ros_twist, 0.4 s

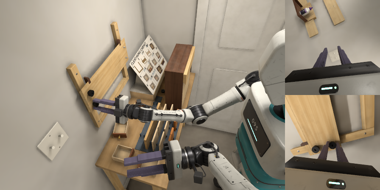R 815 -158 400, 96 -27 0, 11 39 -91, 29. L 593 185 474, 98 19 0, 5 -27 96, 44. Base. Camera 470 421 1040, 13 -70 -70, -99 -7 -11

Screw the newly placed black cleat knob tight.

right_twist: {linear: {x: 0.000, y: 0.000, z: 0.003}, angular: {x: 0.01, y: 0.01, z: 0.00}}
right_gripper: {position: 0.042}
left_twist: {linear: {x: 0.000, y: 0.000, z: 0.000}, angular: {x: 0.00, y: 0.00, z: 0.00}}
left_gripper: {position: 0.044}
cmd_vel: {linear: {x: 0.000, y: 0.000}, angular: {z: 0.000}}
